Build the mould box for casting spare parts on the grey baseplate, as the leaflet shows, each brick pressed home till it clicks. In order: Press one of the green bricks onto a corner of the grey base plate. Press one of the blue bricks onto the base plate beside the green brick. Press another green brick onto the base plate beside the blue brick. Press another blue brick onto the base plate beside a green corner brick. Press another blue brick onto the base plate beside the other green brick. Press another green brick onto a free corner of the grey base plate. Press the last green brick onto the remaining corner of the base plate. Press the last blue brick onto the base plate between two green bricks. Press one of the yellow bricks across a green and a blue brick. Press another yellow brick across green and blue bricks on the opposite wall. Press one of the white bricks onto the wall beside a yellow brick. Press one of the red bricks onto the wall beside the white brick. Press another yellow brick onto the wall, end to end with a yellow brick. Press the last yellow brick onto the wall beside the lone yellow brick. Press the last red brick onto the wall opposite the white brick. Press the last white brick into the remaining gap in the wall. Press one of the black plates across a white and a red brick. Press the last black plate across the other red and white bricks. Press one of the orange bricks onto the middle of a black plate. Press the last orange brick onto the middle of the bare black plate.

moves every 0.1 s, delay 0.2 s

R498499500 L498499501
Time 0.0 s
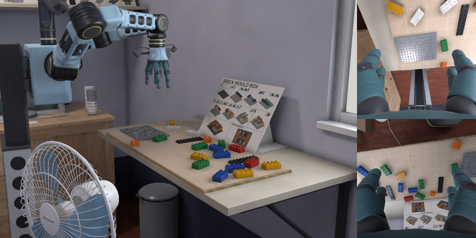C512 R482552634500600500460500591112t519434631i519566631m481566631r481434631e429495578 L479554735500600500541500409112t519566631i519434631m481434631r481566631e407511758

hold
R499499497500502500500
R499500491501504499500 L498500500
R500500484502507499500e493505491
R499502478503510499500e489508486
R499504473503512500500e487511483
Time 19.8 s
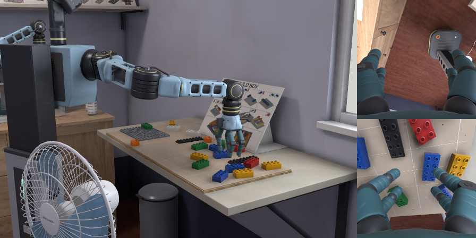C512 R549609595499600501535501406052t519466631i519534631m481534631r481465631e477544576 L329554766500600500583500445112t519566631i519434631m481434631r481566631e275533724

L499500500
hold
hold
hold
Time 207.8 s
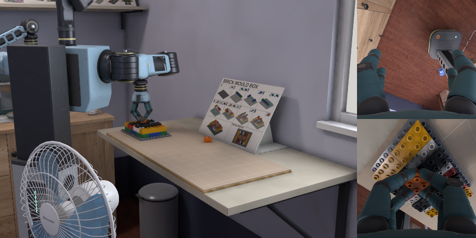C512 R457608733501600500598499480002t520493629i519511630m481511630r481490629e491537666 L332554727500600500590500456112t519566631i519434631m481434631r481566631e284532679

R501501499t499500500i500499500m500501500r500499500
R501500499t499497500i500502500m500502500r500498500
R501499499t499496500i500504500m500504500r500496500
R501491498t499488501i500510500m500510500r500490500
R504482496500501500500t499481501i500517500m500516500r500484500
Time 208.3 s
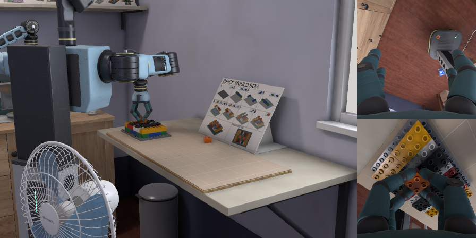C512 R457608733501600499598499480006t520490629i519513630m481514630r481487630e492537666 L332554728500600500590500456112t519566631i519434631m481434631r481566631e284533679

R519478487500504500500t499483501i500513500r500484500
R537482477500507501500t499492501i500507501m500507501r500492501
R553489468500509501500r500498501
R563494463500511501500e544492459
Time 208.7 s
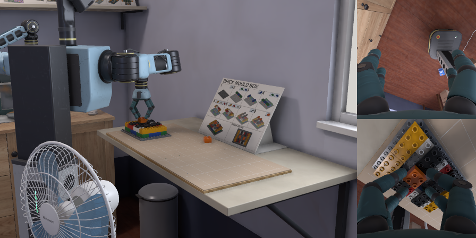C512 R461603731501600500597498478038t519472630i519527630m481527631r481473630e497534662 L332554728500600500590500456112t519566631i519434631m481434631r481566631e284533679

R567497461500512500500m500499500e542492453
R567498460500512500500
R567499459499512500500
R567500459499512500500
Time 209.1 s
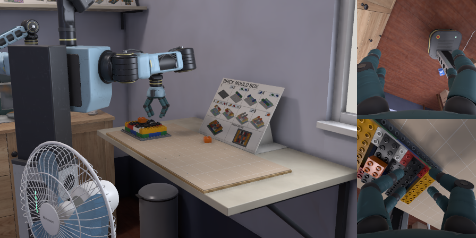C512 R482600719501600501594500465039t518473631i519528631m481528631r481473631e513531647 L332554728500600500590500456112t519566631i519434631m481434631r481566631e284533679

R568501459499512500500
R568502460499512500500
R568503460499512500500
R567506461499511500500e510501460
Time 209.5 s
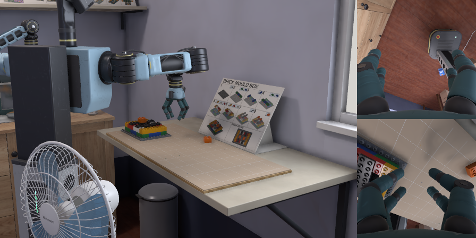C512 R504600705500600501588500453039t518473631i519528631m481527631r481473631e521532629 L332554728500600500590500456112t519566631i519434631m481434631r481566631e284534679

R561513463500511500500
R553518468500510500500
R538522477500508499500
R523522486500506499500
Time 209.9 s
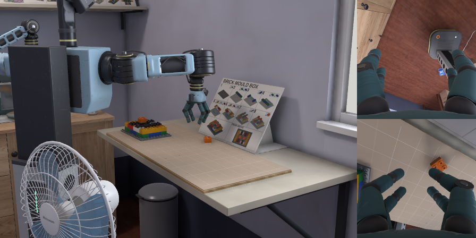C512 R527603692499600500581501441039t518473631i519528631m481527631r481473631e524533616 L332554728500600500590500456112t519566631i519434631m481434631r481566631e284534679

R510515493
hold
hold
hold
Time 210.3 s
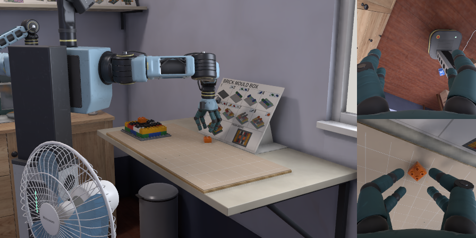C512 R535610688500600500577500436039t518473631i519528631m481527631r481473631e525535614 L332554728500600500590500456112t519566631i519434631m481434631r481566631e284534679

hold
hold
R499500500
hold
hold
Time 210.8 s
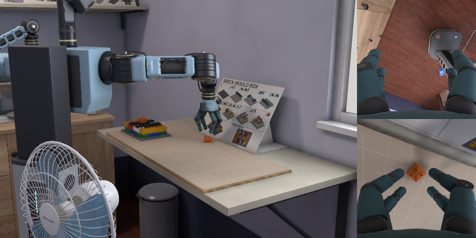C512 R535610688500600500577500436039t518473631i519528631m481527631r481473631e525535614 L332554728500600500590500456112t519566631i519434631m481434631r481566631e284534679

R499499499
hold
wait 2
R499509499t500505500i500494500m500495500r500505500
R498519499
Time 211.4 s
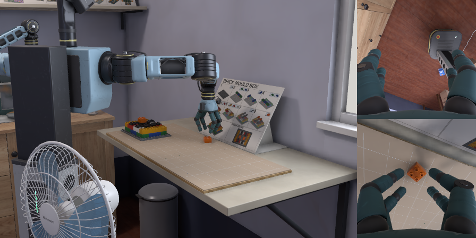C512 R534610688500600500577500436039t518473631i519528631m481527631r481473631e525535614 L332554728500600500590500456112t519566631i519434631m481434631r481566631e284534679

R499524499m500495500r500505500
R499522499t500505500i500494500m500495500r500505500
R500516499500501500500i500494500m500495500r500505500
R499511499t500504500i500494500m500495500r500505500
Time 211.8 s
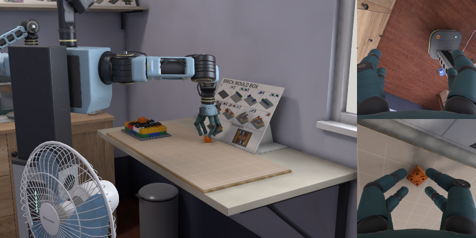C512 R534617688500600500577500436027t518478631i519522631m481522631r481478631e524537616 L332554728500600500590500456112t519566631i519434631m481434631r481566631e284534679

R499506498t500504500i500494500m500495500r500505500
Rt500504500i500494500m500495500r500505500
Rt500504500i500494500m500495500r500505500
R500500499t500504500i500494500m500495500r500505500
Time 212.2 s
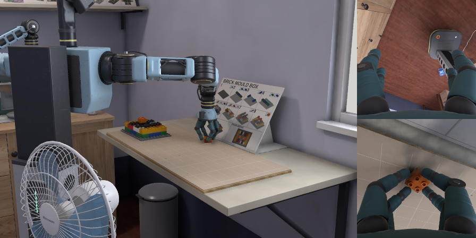C512 R534620688500600500576500435015t518483631i519515631m481516631r481484631e524538616 L332554728500600500590500456112t519566631i519434631m481434631r481566631e284534679

Rt500504500i500494500m500495500r500502500
Rt500501500i500498499m500499499
R500495499500499500500t500510496i500483492m500484493r500517493
R499485500500498500500t500519490i500471481m500471483r500530482
R493471502500495500500t500521488i500468479m500468480r500533479
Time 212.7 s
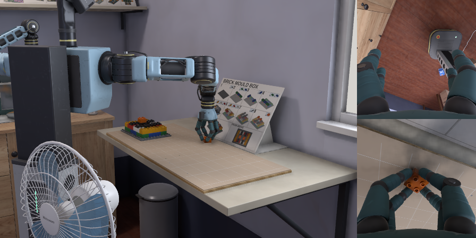C512 R534620688500600500576500435009t518486631i519511632m481514631r481485632e524538616 L332554728500600500590500456112t519566631i519434631m481434631r481566631e284534679

R483458507500493500500t500518490r500533479
R468454514500490500500t499519489i500469478m500466477r500535476
R452458521499488500500t499520489i500468477r500536475e497484517
R439469526499487500500
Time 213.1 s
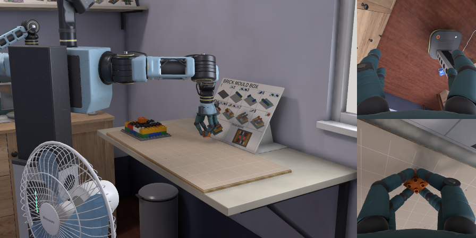C512 R531610689500600501580500440002t520490629i519508630m481511630r481488631e524535615 L332554728500600500590500456112t519566631i519434631m481434631r481566631e284534679

R432480529499487500500m500466477r500535476
R429490530499487500500
R428495531500487500500
R428498531500487500500e480496549
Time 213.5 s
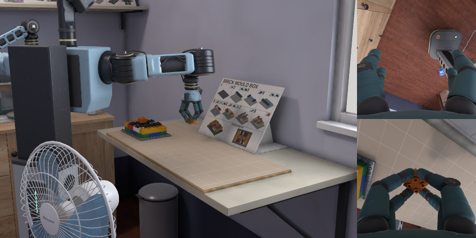C512 R510600699501600500588499453001t520490629i519508630m481511630r481488631e522531626 L332554728500600500590500456112t519566631i519434631m481434631r481566631e284533679

R428500531500487501500e475496551
R430502530500488501500
R434503528500489501500
R444505523501490500500
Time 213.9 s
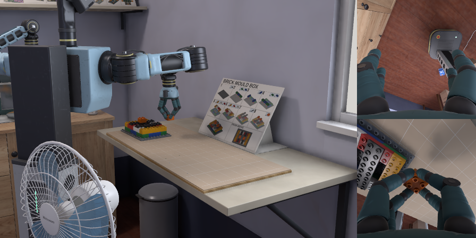C512 R486599710501600499594498467001t520490629i519508630m481511630r481488631e514530644 L332554728500600500590500456112t519566631i519434631m481434631r481566631e284533679

R459507517501492500500
R474507510501495501500r501536475
R488505505
R496502501501499501500
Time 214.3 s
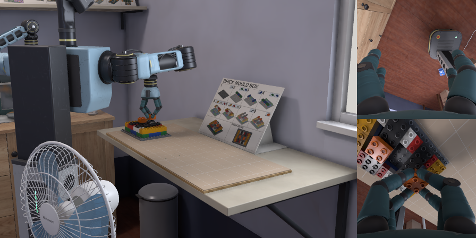C512 R467601718502600498598498478001t520490629i519508630m481511630r481488631e506532655 L332554728500600500590500456112t519566631i519434631m481434631r481566631e284533679

hold
hold
hold
Rt498519490i501468478
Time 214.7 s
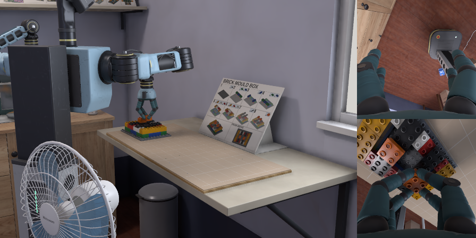C512 R465602719501600499598499480001t520490629i519508630m481511630r481488630e505532656 L332554728500600500590500456112t519566631i519434631m481434631r481566631e284533679

hold
R502499498
hold
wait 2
R502505499499505501500
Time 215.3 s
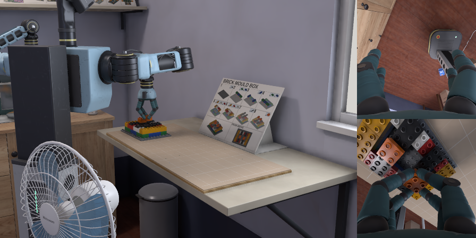C512 R466602719501600499598499479001t519490629i519508630m481511630r481488630e505532655 L332554728500600500590500456112t519566631i519434631m481434631r481566631e284533679

R502509499499508502500
R502511499499508502500
R502509499
R501507499i501468478m501466476r501536475
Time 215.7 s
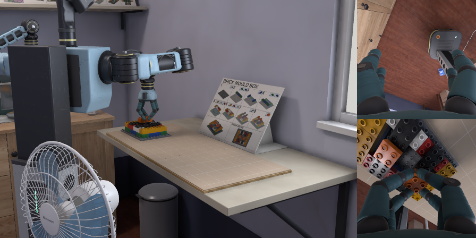C512 R466605719499600498596500473001t519490629i519508630m481511630r481488630e505533656 L332554728500600500590500456112t519566631i519434631m481434631r481566631e284533679

R500506499
R500507499
R500508498i501468478m501466476r501536475
R501511498i501468478m501466476r501536475
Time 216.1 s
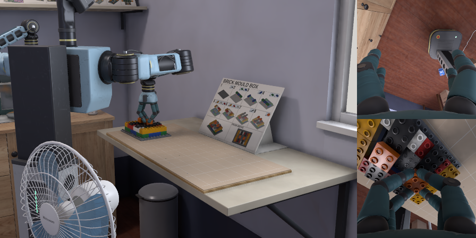C512 R466607719499600498596501471001t519490629i519508630m481511630r481488630e505535656 L332554728500600500590500456112t519566631i519434631m481434631r481566631e284533679

R501513498i501468478m501466476r501536475
R501511498t499520488i500467476m500466477r500535476
hold
hold
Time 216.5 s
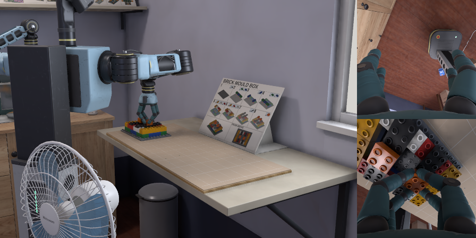C512 R466608719499600499596501471001t519490629i519508630m481511630r481488630e505535656 L332554727500600500590500456112t519566631i519434631m481434631r481566631e284533679

hold
R501505499t499515493i500474484m500474485r500527484
R500501499t500505498i500491496m500490496r500510496
R500500498t500499500i500501500m500501500r500499500
R500499498t500497500i500503500m500503500r500497500
R501491498t500495500i500504500m500505500r500496500
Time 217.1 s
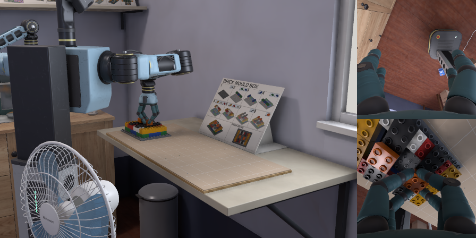C512 R466608719499600498596501471003t520489629i519508630m481512630r481487630e505535656 L332554728500600500590500456112t519566631i519434631m481434631r481566631e284533679

R501479498t499481501i500522500m500519500r500482500
R504461496t499466501i500539499m500534499r500467499
R508448492t499474501i500531500m500527500r500471499
R520443483501500499500t500486501i500517500m500516500r500484500
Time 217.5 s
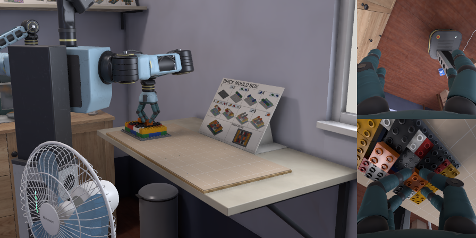C512 R466604719499600498596501471026t519477630i519520631m481522631r481477631e506532655 L332554728500600500590500456112t519566631i519434631m481434631r481566631e284533679

R532446474m500504500r500496500
R546460464
R555477458500500500500e530492448
R556491456r500501500e527498446
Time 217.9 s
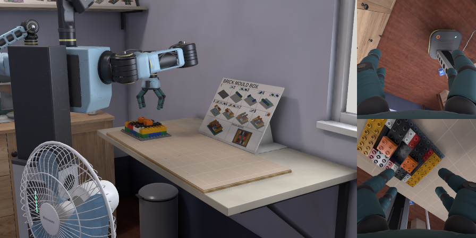C512 R474585713500600500596500472070t519457631i519543631m481543631r481456631e513525644 L332554728500600500590500456112t519566631i519434631m481434631r481566631e284533679

R552500459e522502448
R541506467
R529508477499500499500
R516507487
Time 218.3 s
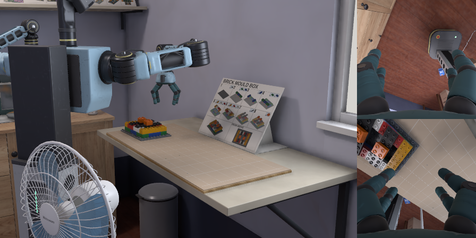C512 R492582699499600501596501472070t519457631i519543631m481543631r481457631e521525626 L332554728500600500590500456112t519566631i519434631m481434631r481566631e284533679

hold
hold
R500500498500500500500
hold
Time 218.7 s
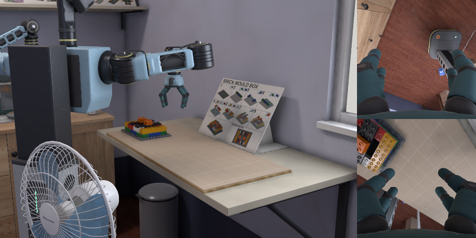C512 R497584695500600500596500472070t519457631i519543631m481543631r481457631e523526623 L332554728500600500590500456112t519566631i519434631m481434631r481566631e284533679

hold
hold
hold
hold
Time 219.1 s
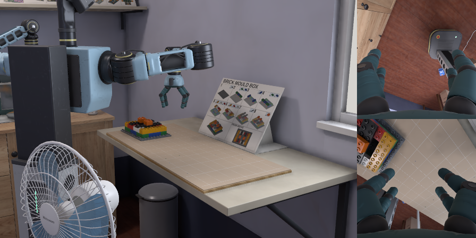C512 R497584695500600500596500472070t519457631i519543631m481543631r481457631e523526623 L332554728500600500590500456112t519566631i519434631m481434631r481566631e284533679

hold
hold
hold
hold
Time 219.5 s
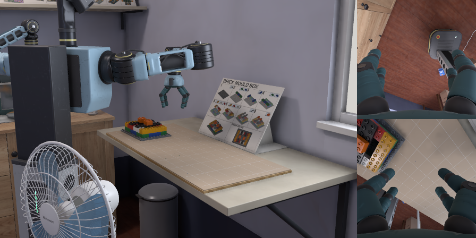C512 R497584695500600500596500472070t519457631i519543631m481543631r481457631e523526623 L332554728500600500590500456112t519566631i519434631m481434631r481566631e284533679

hold
hold
hold
hold
